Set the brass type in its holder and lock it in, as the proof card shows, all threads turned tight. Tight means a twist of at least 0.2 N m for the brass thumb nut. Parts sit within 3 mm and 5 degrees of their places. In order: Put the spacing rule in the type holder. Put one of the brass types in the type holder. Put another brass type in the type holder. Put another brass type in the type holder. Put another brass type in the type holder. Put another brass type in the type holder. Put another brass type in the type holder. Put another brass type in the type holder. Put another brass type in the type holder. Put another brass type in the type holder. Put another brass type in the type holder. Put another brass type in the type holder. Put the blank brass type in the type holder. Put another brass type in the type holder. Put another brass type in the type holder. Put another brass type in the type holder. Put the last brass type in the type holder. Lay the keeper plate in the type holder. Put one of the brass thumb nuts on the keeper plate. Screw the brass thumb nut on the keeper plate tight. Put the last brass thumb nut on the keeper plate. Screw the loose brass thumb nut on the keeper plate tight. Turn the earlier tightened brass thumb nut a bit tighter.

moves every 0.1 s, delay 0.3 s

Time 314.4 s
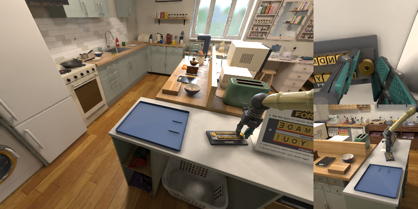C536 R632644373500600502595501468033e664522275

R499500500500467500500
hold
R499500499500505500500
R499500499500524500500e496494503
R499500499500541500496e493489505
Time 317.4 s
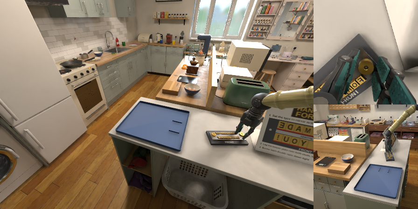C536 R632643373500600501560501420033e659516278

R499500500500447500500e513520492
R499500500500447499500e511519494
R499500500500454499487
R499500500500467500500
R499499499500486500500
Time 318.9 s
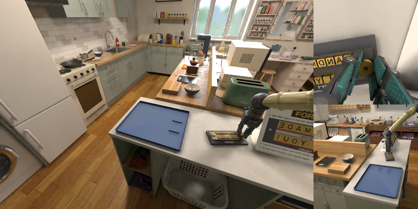C536 R632644373500600502584501446023e665523275

R499499500500558501500e475474514
R499499500500558500500e474475515
R499498499500556500500
R499498500500552500500e470476517
R499498500499540500500
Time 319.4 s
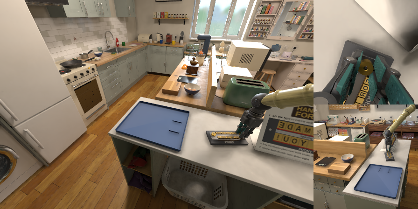C536 R632644373499600502495502400023e654510281

R500498500500525500510
R500498500500504500500
R500499499500485499500e510506494
R499500499500467499500
R499500500500453500500e528522485
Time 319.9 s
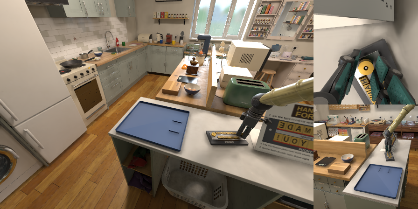C536 R632644373500600502431501428033e641500289

R499500500500446500500e531527482
R500500500500443499500e529528484
R499500500500443499500
R499500500500444499500e523525488
R499500499499445499500e522526488
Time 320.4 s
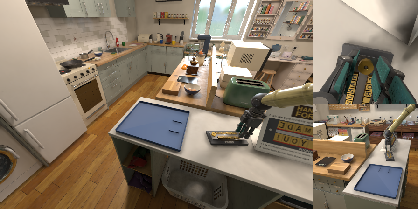C536 R632643373500600502500502400033e652508282

R500500499499446500500
R499500500500446500500e515521491
R498499501500447500500e514520492
R499499500500448499500
R500500500500447499500e510517494
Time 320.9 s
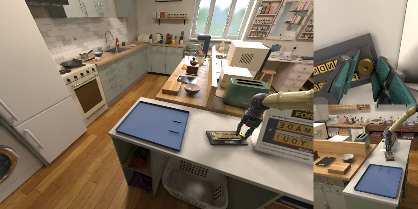C536 R632644373500600501587501450033e664522276

R499500500500454500487
R499500499500468500500
R499499500500481500500e504506497
R498499500500492500500
hold
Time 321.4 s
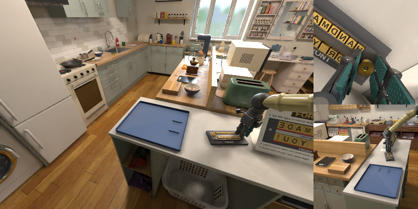C536 R632644373500600501593500538024e670531272

R498499500500500500496
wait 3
R499499500500509500500
R499499500500520500500
R499499500500535500500e495491503
R499499500500547500500
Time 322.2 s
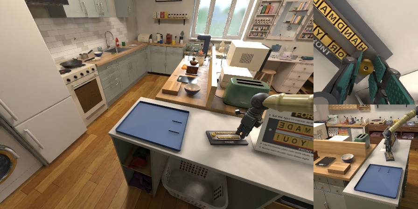C536 R632644373500600501587500549023e671533272

R499499500501552500500e491484504
R499499500501553500500
R499499500500553501500e487481507
R499499500500554501500e486480508
R499499500500555500500e484479509
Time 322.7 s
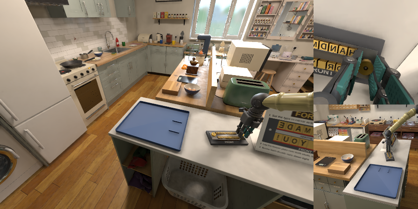C536 R632644373500600501599500483023e667527274

R499499500500556500500
R500499500500556500500e478475513
R500499500500556500500
R500499500500555500500e473474515
R500499500500554500500
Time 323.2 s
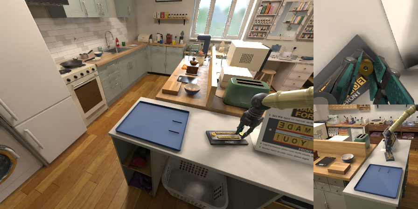C536 R632644373500600502537502407023e659515279

R500499500500547500500e473479515
R500499500499534500500
R500498500499516500510
R500498500500497499500
R500499499500478499500e514509492
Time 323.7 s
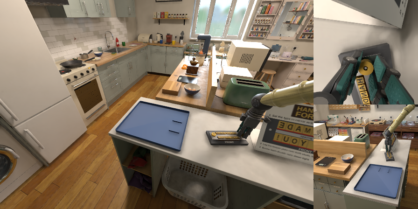C536 R632644373500600502443501418023e645502287

R499500499500461500500
R500500500500450500500e529524483
R500500500500445500500e529527483
R499500500500444499500e527527485
R498500500500444499500
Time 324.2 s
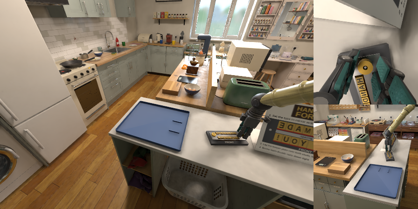C536 R632644373500600501457501410033e648504285

R499500500500445499500e521524489
R499500500500446500500
R499500500500446500500e517523490
R499500500500446499500e515522491
R499499499500446499500
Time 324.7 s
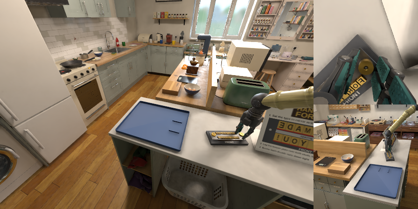C536 R632644373500600501556501417033e661518277

R499499500500447500500e511518493
R499500500500448500487
R499501499500458499500e507514497
R499499500500472499500
R499499500500491500500
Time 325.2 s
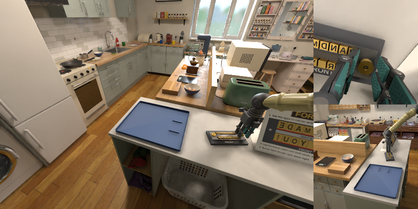C536 R632643373500600502600500503033e669529273

R499499500500510500500
R499499500500530500496e496492502
R499499500500545500500
R499499500500552501500e491484505
R499499500500554501500e490484506
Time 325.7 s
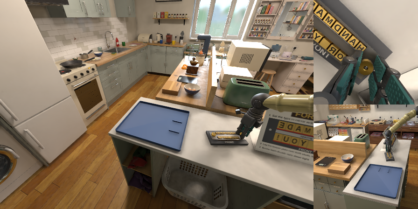C536 R632644373500600501592499539023e670532272

R499499499500553500500e488482507
R499499500500553500500
R499499500500554500500e484479509
R499499500500555500500
R500499499500556501500e480476511
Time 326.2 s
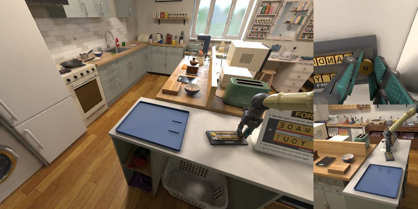C536 R632644373500600502586501450023e665524275

R500499500500556500500e478476513
R500499500499555500500
R500499500500554500500e472475516
R500499500500550500500
R500499500500537500500e478483512
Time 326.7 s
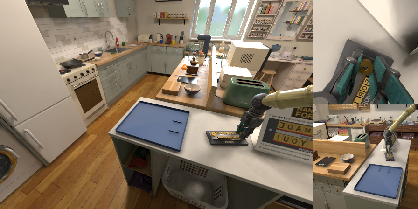C536 R632644373500600502500502400023e655511281

R500499500500521499510
R500498500500501499500e499499500
R500499500500482499500e512508493
R500500499500463500500
R500500499499451500500e527522485
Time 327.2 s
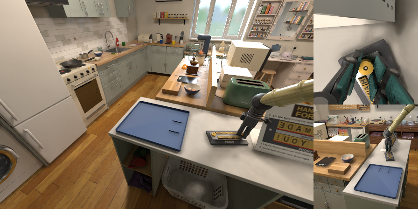C536 R632644373500600502431501427025e643501288

R499499500500446499500e528526485
R499500500500445499500
R499500500500444500500e523526487
R499500500500445500500e522527487
R499500500500445499500e519525490
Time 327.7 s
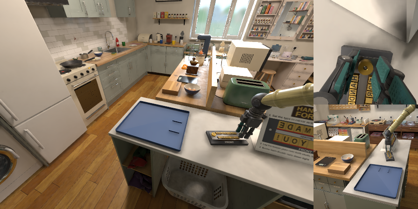C536 R632644373500600502493502400033e654510281

R499500500500446499500
R499500500500447500500e514520492
R499499500500447500500e513520492
R499499499500447499500e511519494
R499500500500447499487
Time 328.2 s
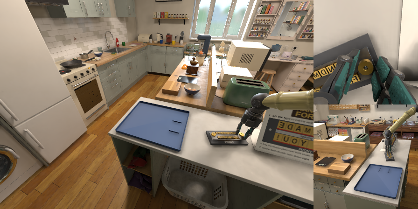C536 R632644373500600501583501444033e665523275

R499500500500456500500e508514495
R499499500500469500500
R499499500500487500500
R499500500500507500500
R499500500500526500496e497494501
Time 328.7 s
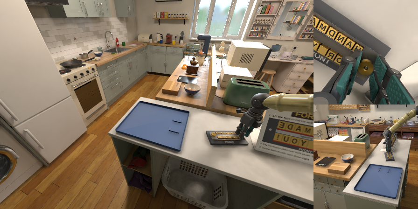C536 R632644373500600501594500533024e671532272

R499500500500542500500
R499500500500551500500e492485505
R499500500500553500500
R499500500500553500500e489482506
R499499499500554500500
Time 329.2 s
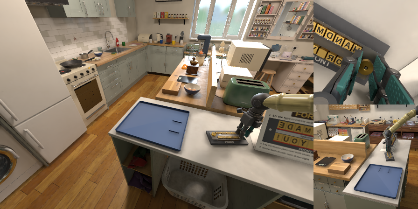C536 R632643373500600501599500511023e669530273

R499499499500554500500e486480507
R499499500500554500500
R499499500500555500500e481477511
R499499500500556500500
R500499500500557500500e476475513
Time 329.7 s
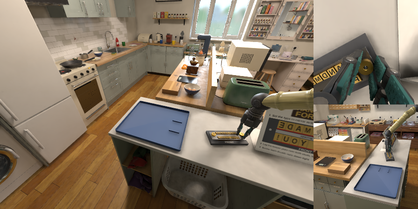C536 R632644373500600501562501422023e663520276

R500499500500555500500
R500499500500551500500e474477515
R500499500500539500500
R500499500500526500500
R500499500500513500500
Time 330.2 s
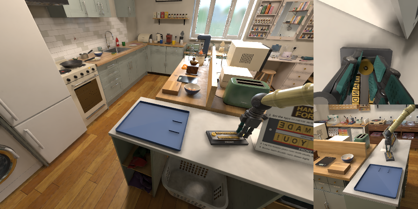C536 R632644373500600502464501407023e651507283

hold
hold
R500499500500491499510e506504497
R499499500500480499500
R499499499500466500500e520516489
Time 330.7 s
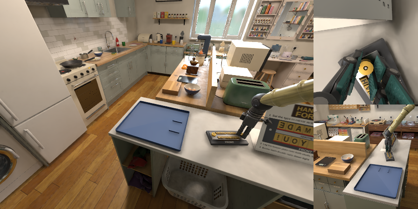C536 R632644373499600502429501430023e644501287

R499500499499454500500e527523485
R500500500500447500500
R500500500500445499500e525526486
R499500500500444499500
R498500499500444500500e521525488
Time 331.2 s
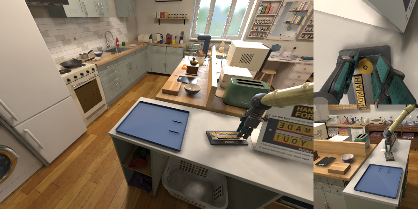C536 R632644373500600501469501405033e652508283

R499500500500445500500e519524489
R500500500500446499500e516522491
R499499500500446499500e514520492
R498499500500447500500
R499500500500447500500e510518495
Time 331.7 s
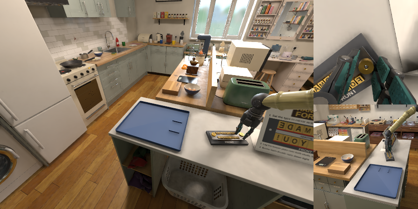C536 R632644373499600501566501425033e664521276

R499500500500447499500e510518494
R499500500500454499487
R499499500500466500500
R499499500500483500500
R499499499500503500500e501502499
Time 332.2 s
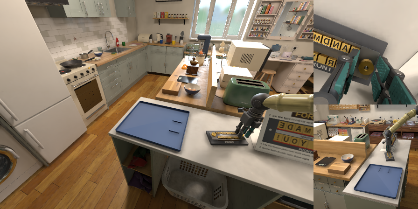C536 R632644373500600501599500515033e670531272

R499499499500523500500e498497501
R499499499500539500496
R499499500500549500500e492485505
R499499500500553500500
R499499499500554500500e489482506
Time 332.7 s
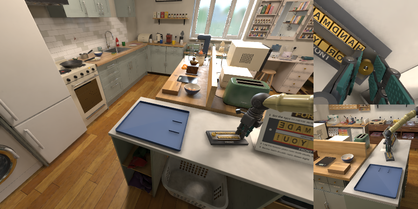C536 R632644373500600501595500531024e671533272

R499499499500553500500
R499499499500554501500e487481508
R499499500500554501500e486481509
R499499499500553500500e483479510
R499499499500554500500
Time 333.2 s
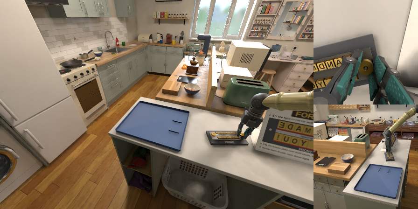C536 R632644373500600502580501440023e665523275

R499499500500556500500e477475513
R499499500500555500500
R499499500500553500500e474476515
R499499500500543500500
R500499500500530500510
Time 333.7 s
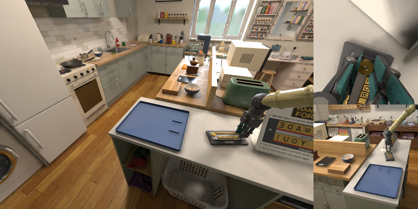C536 R632644373500600502490502401023e655511281

R500499500500510500500
R500499500499491500500e507505496
R500499499500472500500e518514490
R500500499500457500500e524520486
R499500500500449499500e526524486
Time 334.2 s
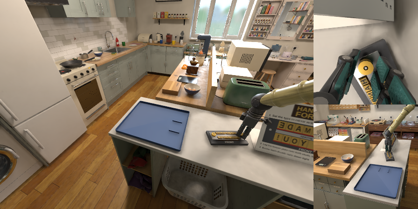C536 R632644373500600502432501427033e646503286

R498500500500445499500e525526486
R499500500500445499500e522525487
R499500500500446500500
R499499500500446500500e518522490
R499499500500446499500e517522491
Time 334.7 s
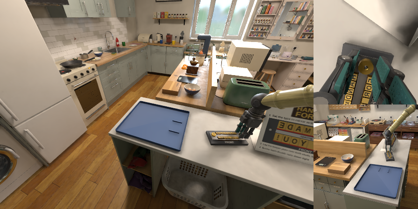C536 R632644373500600502503502400034e657513280

R499500500500447499500
R499500500500447500500e512519493
R499500500500446500500e512520492
R500500499500447499500e510518494
R499500499500450499479
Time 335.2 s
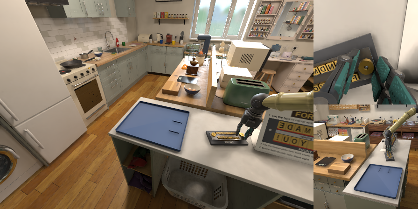C536 R632644373500600502586501449034e666525275

R499499500500460500500e506511497
R499499500500474500500
R498499500500487500500
hold
hold
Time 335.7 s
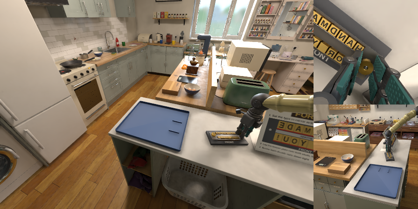C536 R632644373500600501593500538023e671534271

R499499500500506500500
R499499500500512500500e499498500
R499499500500521500500
R499499500500529500500e497494501
R499499500500534500500
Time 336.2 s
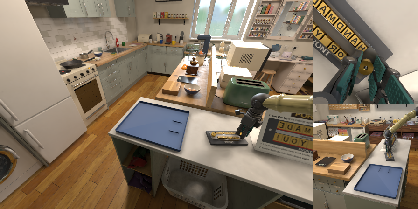C536 R632644373500600501589500546023e671534272

R499499500500536500500e495490503
R499499500500536500500
R499499500500537500500e494489503
R499499500500537500500
R500499500501536500500
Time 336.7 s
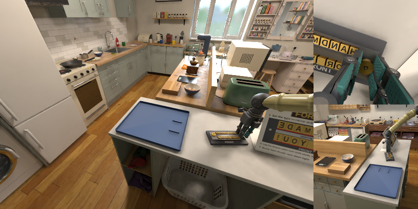C536 R632644373500600501600500494023e669530273

R500499500501536500500e492488503
R500499500500536500500
R500499500500536500500e491487505
R500499500500537500500
R500499500500537500500e489485506
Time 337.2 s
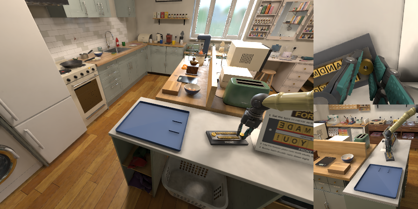C536 R632644373500600501574501433023e665523275

R500499500500537500500
R500499500500536500500e486484508
R500499500500535500500
R500499499500527500500e489488505
R500499499500518500500
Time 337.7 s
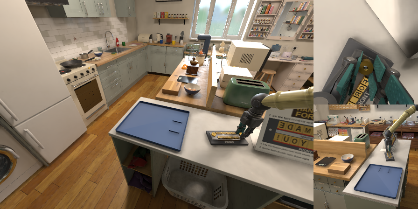C536 R632644373500600501514501401023e659516279

R500499499500513500500
R500499500500512500500
R500499500500513499500e494494504
R500499500500513499500
R500499500500512500500
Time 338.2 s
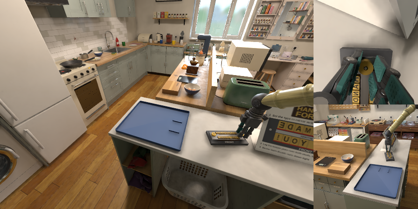C536 R632644373499600502471501404023e654510281

R500499500500511500500
R500499500500511500500
R500499500500511500500
R499500500500498500500
hold
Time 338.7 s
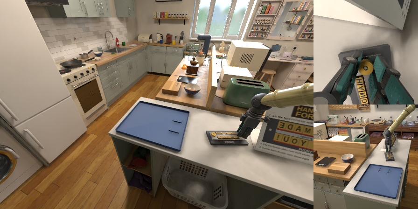C536 R632644373500600501451501413023e651507283

hold
hold
hold
R500499500500499500513
hold
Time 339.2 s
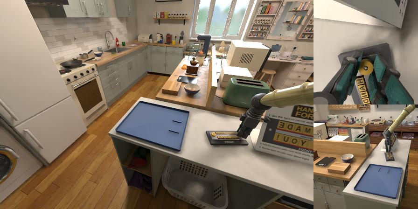C536 R632644373500600501448501414023e650506284

hold
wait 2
R499498500
R499495500499500500500e503501497
R499491499
R499489500500499500496
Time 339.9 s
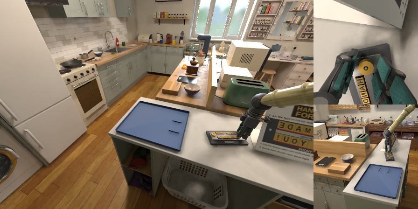C536 R632644373499600501449501414036e650506284

R499490501500497500500
R498494501500493500500
R497497503500486500500e507507497
R495499504500478500500
R494500506500471500500e510514500
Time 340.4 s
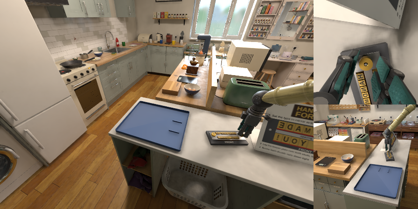C536 R632640373499600501451500413032e651506282

R491500507500467500500e511517501
R490500508500464500500e510517503
R489500507499463500500e509516504
R487500507500463500500e507514505
R486500507500463500500e506513505
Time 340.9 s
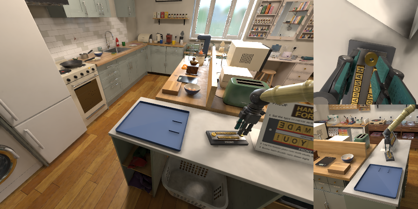C536 R629639376499600501493500400032e655511281

R485499507500463500500e504512506
R485500506500463500500e503511506
R484500505500463501500e503510506
R483500504500463501500e502509507
R482499503500464500500e501508507
